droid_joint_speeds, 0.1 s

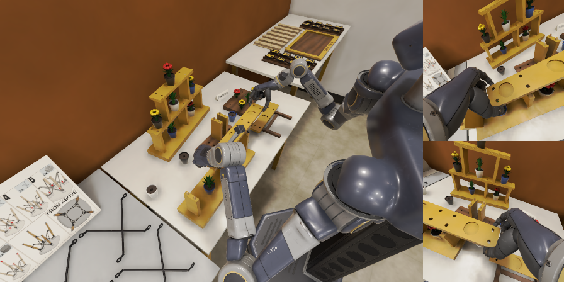R joints 69 40 -54 114 56 -89 24, 461 -241 207, 1 42 -91, 100 -3 0, 37, tips 15 10 124, 15 78 125, 6 45 63, -10 42 56, -22 41 51. L joints 55 54 -70 118 45 -85 48, 470 143 205, -1 -26 -97, -100 2 0, 37, tips 14 -10 124, 15 -78 125, 7 -45 62, -10 -42 56, -22 -42 51. Torso joints 520. Base. Camera 202 530 846, 37 -55 -74, -84 -54 -2

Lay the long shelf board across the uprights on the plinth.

[-0.64, 0.12, -0.15, 0.03, -0.42, 0.14, 0.66, 0.78, 0.000, 0.000, 0.000, 0.000, 0.000, 0.000, 0.000, 0.000, 0.000, 0.000, 0.000, 0.000, 0.000, 0.000, 0.000, 0.42, 0.07, 0.19, -0.34, 0.44, 0.16, -0.68, 0.78, 0.000, 0.000, 0.000, 0.000, 0.000, 0.000, 0.000, 0.000, 0.000, 0.000, 0.000, 0.000, 0.000, 0.000, 0.000, -0.009, 0.000, 0.000, 0.00]
